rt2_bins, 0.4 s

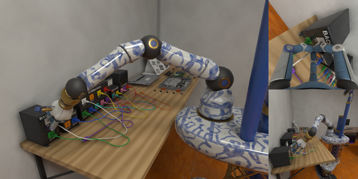R 675 400 108, 68 -1 -73, 40 -83 39, 5, tips 0 -9 133, 9 5 132, -11 7 132. Base. Camera 42 841 494, 43 -83 -34, -89 -45 -4

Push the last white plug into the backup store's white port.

0 130 128 132 128 128 128 250 128 128 128 128 128 128 128 128 128 128 128 128
